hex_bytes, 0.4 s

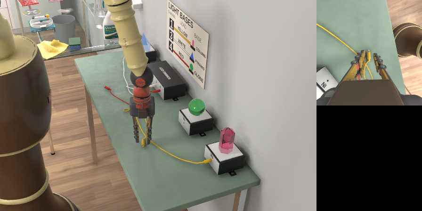R -51 983 1171, 0 100 0, -100 0 -6, 28. Base. Camera 1026, 1 58 82, 100 -1 0

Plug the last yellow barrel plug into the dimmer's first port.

77C8088FB80680B7F0C99800800800
